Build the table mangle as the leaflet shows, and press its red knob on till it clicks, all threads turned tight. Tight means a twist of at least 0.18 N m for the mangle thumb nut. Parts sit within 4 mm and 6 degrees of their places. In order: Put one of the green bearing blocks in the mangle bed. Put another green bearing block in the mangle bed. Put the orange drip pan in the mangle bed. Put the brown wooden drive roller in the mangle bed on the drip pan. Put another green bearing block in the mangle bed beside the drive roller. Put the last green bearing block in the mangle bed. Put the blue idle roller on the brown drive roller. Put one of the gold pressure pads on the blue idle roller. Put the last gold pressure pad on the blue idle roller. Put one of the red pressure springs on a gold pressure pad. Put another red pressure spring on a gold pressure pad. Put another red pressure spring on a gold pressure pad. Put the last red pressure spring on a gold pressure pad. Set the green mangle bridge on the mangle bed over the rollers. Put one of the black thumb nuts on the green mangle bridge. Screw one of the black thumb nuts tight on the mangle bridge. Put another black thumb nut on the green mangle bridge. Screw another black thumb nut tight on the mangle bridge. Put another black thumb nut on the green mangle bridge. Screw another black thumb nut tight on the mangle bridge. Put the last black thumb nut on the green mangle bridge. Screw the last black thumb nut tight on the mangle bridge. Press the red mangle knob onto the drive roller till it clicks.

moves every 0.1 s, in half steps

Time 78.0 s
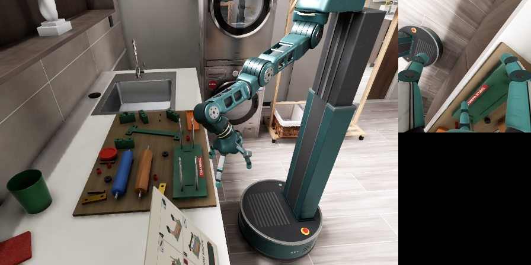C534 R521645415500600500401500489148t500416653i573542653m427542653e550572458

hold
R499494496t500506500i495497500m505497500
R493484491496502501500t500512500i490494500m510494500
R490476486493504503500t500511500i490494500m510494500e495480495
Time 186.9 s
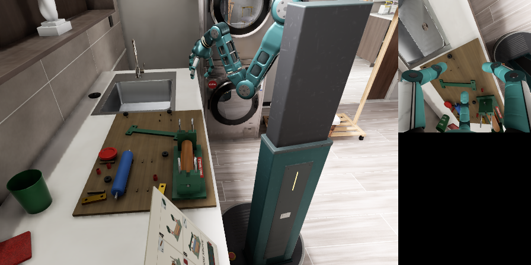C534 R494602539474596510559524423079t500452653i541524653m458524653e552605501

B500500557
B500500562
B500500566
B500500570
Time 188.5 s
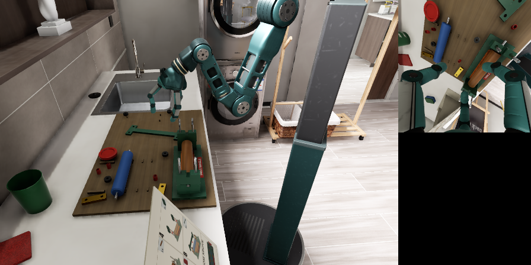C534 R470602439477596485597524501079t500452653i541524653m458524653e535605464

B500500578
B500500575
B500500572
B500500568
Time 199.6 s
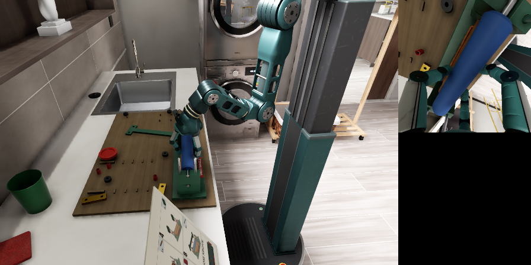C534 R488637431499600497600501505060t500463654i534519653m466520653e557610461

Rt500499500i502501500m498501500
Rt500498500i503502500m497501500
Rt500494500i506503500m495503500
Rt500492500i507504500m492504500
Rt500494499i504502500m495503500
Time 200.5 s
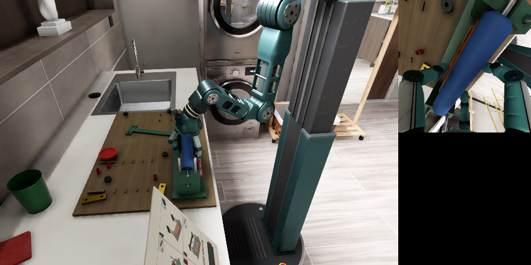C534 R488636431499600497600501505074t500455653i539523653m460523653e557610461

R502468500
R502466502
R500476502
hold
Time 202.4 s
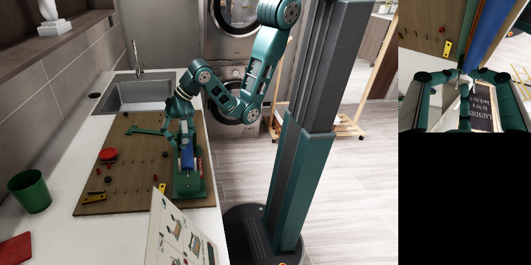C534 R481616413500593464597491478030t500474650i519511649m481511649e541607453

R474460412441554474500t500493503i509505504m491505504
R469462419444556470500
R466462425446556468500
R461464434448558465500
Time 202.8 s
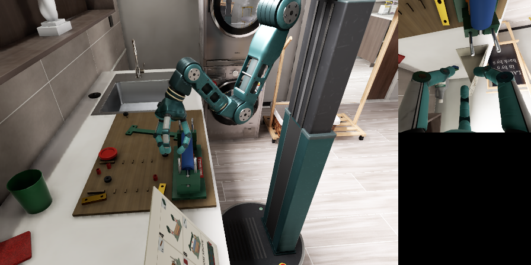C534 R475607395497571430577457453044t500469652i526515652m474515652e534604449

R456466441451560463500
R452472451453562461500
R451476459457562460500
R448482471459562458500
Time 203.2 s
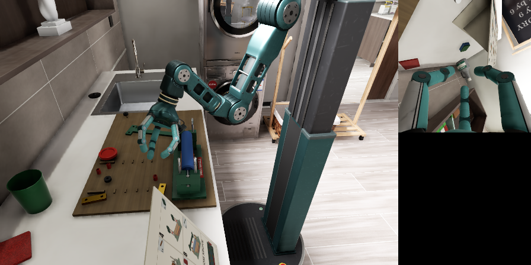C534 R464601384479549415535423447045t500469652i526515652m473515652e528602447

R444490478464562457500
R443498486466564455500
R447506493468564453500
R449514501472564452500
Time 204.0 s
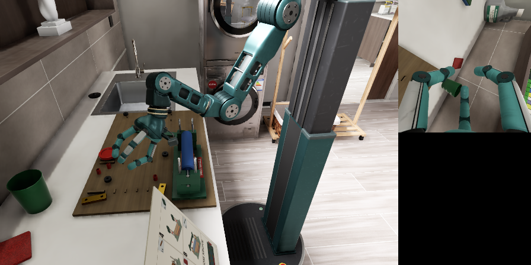C534 R443609385438550440440420496045t500469652i526515652m473515652e521597444

R484552526487564446500
R494556527492564444500
R502560527494564443500
R515560526496562443500
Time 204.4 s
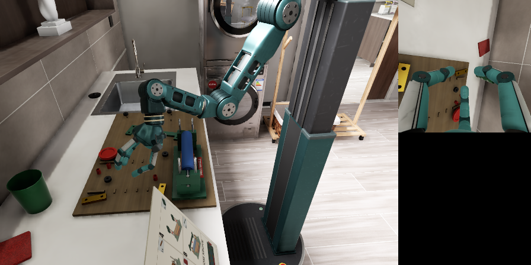C534 R442622392441573465420451534045t500469652i526515652m473515652e518596443

R524560528498562443500
R535562527502562442500
R543562524504560440500
R550556521504556442500
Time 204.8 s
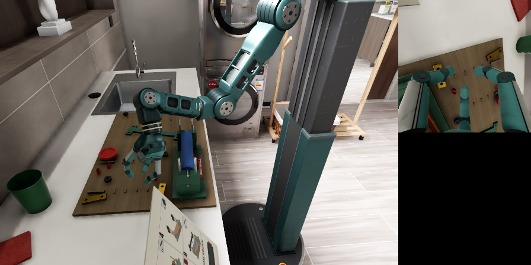C534 R451635397467594488429484569045t500469652i526515652m473515652e516594443

R552550517505552446500
R548546515509544453500
R541540510507534463500
R531534506506522475500
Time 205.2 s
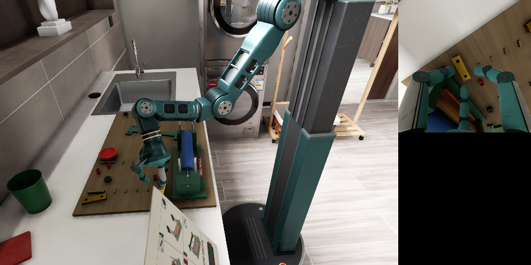C534 R462645400496600499450499586045t500469652i526515652m473515652e515593443

R520530505502514486500
R510518503501506494500
hold
hold
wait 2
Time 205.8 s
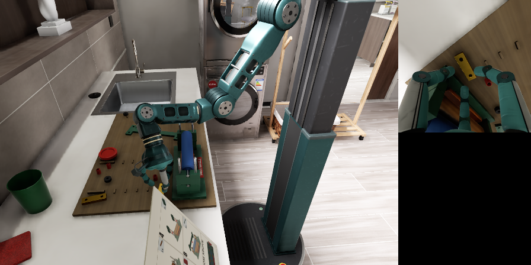C534 R464648401500600500453501588045t500469652i526515652m473515652e515594443

R500514498500502500500
R502528498500504500500
R504538499500504502500
R502538498500504502500
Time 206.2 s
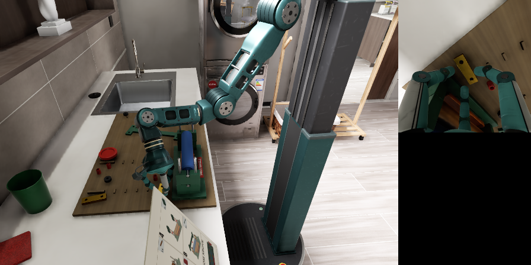C534 R464653401500600500455500589045t500469652i526515652m473515652e516594443

R502530500
R500520500
R500510500
hold
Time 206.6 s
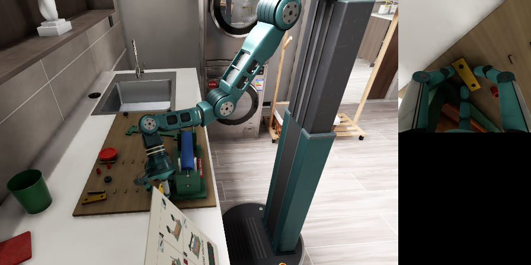C534 R464658400500600500456500590045t500469652i526515652m473515652e517595443

R500500500
hold
Rt500506500i494497500m505497500
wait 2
Ri497498500
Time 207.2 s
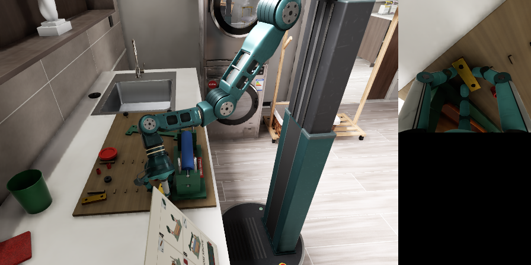C534 R464658400500600499456500590035t500474653i522513653m477513653e517595443

Ri496498500
Rt500501500i494497499m502499500
Rt500502500i493496499m503498500
Ri492496498
Rt500503499i492495497m504498499
Rt500503498i492495495m504498498
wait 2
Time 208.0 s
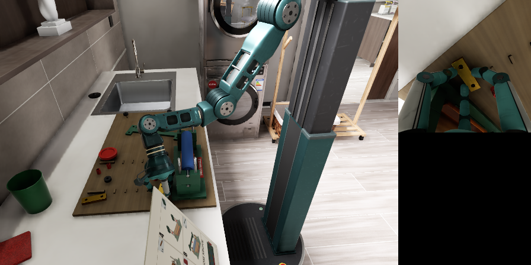C534 R464658400500600500456500590033t500475652i521512652m478513653e517595443

hold
R490498501
R480498501
R473498502
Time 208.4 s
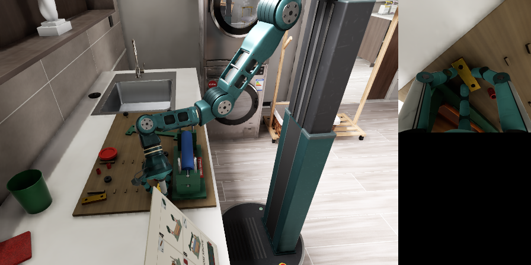C534 R462658401500600500456500590033t500475652i521512652m478513652e515593443

R478500501
R486498500
hold
hold
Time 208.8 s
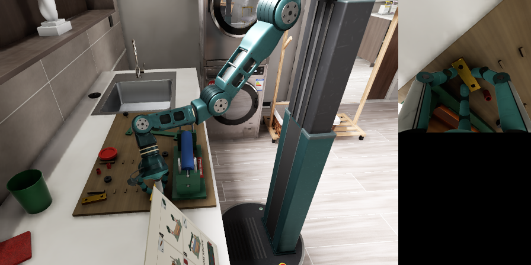C534 R459658401500600500456500590033t500475652i521512652m478513652e512591442

hold
hold
Rt500500501i499500500m499500500
R500496500t500500501
R500480500t500499500i500500499
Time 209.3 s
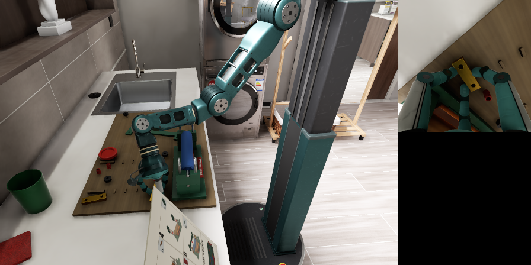C534 R459658401500600500456500590035t500474653i522513653m477513653e512591442

R500462500t500499499i500500499m499500500
R500450500t500497499i504502500m497502500
R500450502t500496500i506503501m496502500
R500468502
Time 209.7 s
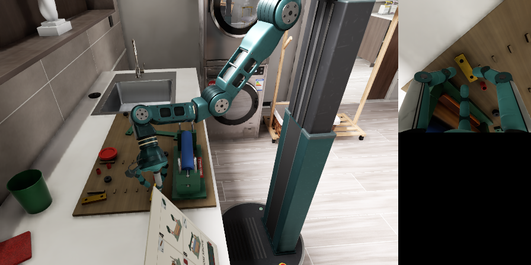C534 R459648401499600499456500590040t500471652i524514652m475514653e512591443

Rt500498500
hold
Rt500499500
R500498498
R500486498
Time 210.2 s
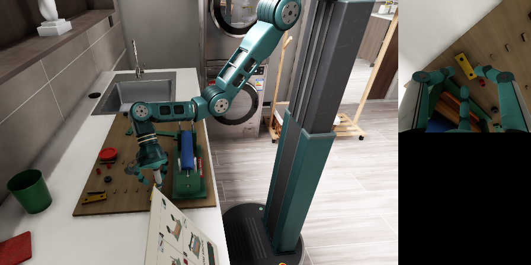C534 R459647401500600500456500590045t500469652i527515653m474515653e512591443

R500474500
R500464500
R500462500
R500474500
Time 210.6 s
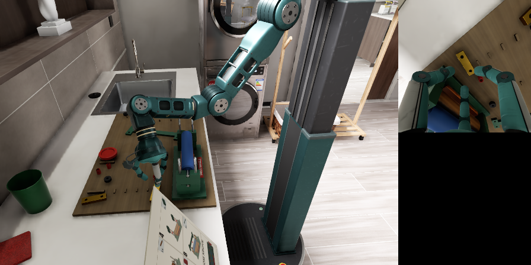C534 R459640401499600499456500590045t500469652i527515653m473515653e512591442

hold
hold
hold
Rt500497502i503501501m497502501
Rt500485504i514508503m486508503
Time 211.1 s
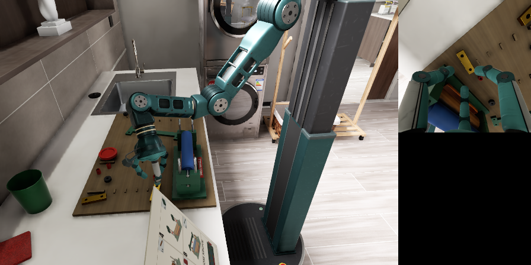C534 R459639401500600500456500590049t500467654i528516653m472516653e512591442

Rt500468504i530517503m470517503
Rt500459500i539522500m461522500
Rt500465496i532519496m468519496
Rt500478496
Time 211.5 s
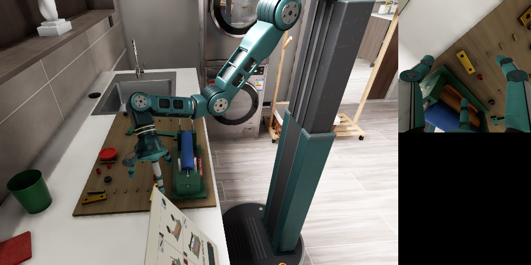C534 R459639401500600500456500590141t500421654i569540654m432540654e512591442

Rt500490497
hold
hold
hold
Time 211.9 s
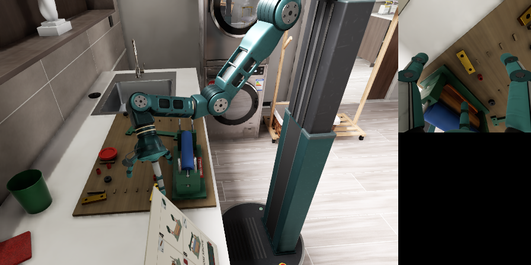C534 R459639401500600500456500590148t500415652i573542652m427542652e512591442

Rt500511500i495497500m505497500
R498506500t500514500i490494500m510494500
R498536500500502500500t500512500i490494500m511494500
R498564500t500507500i490495500m510494500
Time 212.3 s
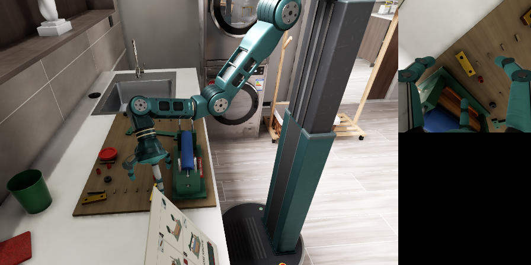C534 R459644401500600500457500590125t500429652i562536653m438536653e512591442

R502568502t500505500i490494500m510494500
R502550502t500504500i490494500m510494500
R502526502500500500500t500505500i490494500m510494500
Rt500507500i490494500m510494500
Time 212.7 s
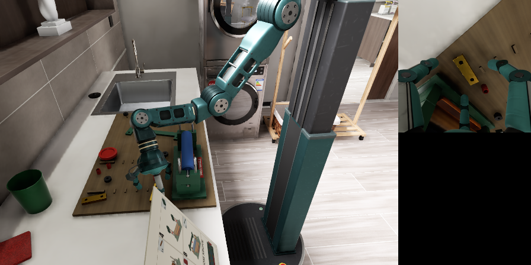C534 R459653401500600500457500590102t500436653i550529653m451529652e512591443

Rt500508500i490494500m510494500
Rt500509500i490494500m510494499
Rt500509500i490494494m510494494
Rt500509500i490494490m510494490
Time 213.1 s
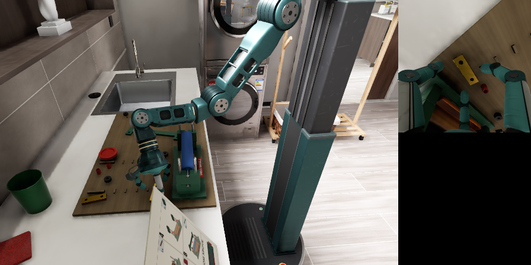C534 R459653401500600500457500590074t500447653i536521649m464521649e512591443

Rt500509500i490494486m510494486
Rt500511494i496498493m504498493
Rt500512489i497498494m503498494
Rt500511487
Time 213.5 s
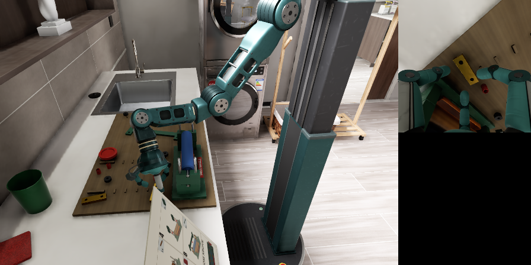C534 R459653401500600500457500590052t500462644i529517638m472516638e512591443

Rt500511493i494497496m506497496
Rt500498502i500500499m500500499
Rt500499500
Rt500503496i497498498m502499499
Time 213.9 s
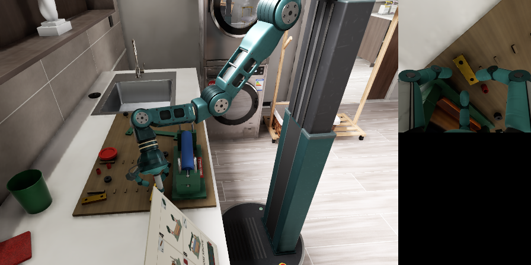C534 R459653401500600500457500590048t500466641i527516636m473516636e512591443

Rt500512495i487492493m513493494
Rt500499500i501501501m499501501
Rt500497499
hold
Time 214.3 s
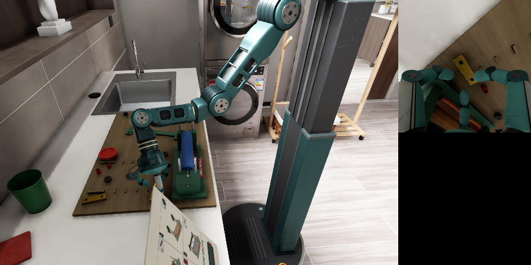C534 R459653401500600500457500590044t500468638i526515636m474515636e512591443

Rt500499498
hold
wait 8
R500506498
R501526496
